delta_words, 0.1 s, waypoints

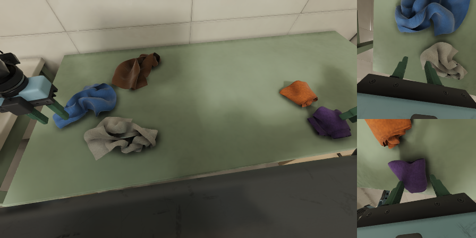R 589 423 270, -41 91 -5, 90 41 11, 68. L -350 346 222, 0 100 0, 97 0 25, 45. Base. Head -8 58. Camera 1279, 0 85 53, 100 0 0

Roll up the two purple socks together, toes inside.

R left 4 down 24 tipaway 0 L right 0 tipaway 0 B500501500 E500500
